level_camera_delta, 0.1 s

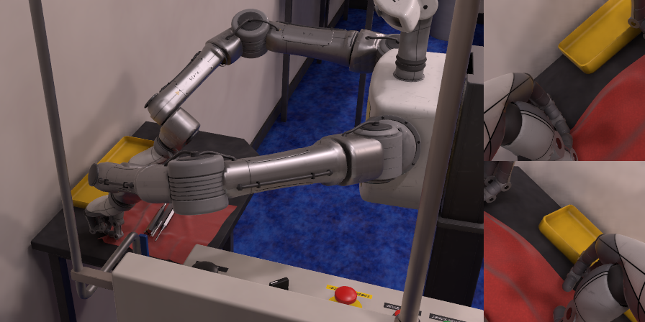R -254 1062 1493, 0 100 0, -99 0 11, 10, tips 17 32 122, 18 70 124, 7 47 80, -11 44 71. L -319 1065 1324, 0 100 0, 90 0 -44, 0, tips 19 -45 121, 20 -57 122, 7 -49 68, -11 -46 60. Base. Camera 1067, 0 54 84, 100 -1 0

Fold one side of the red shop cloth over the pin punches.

R500503500500500500501t500501500i500500500m500500500r500500500 L500501500t502479490i503518489m500500500r500501500
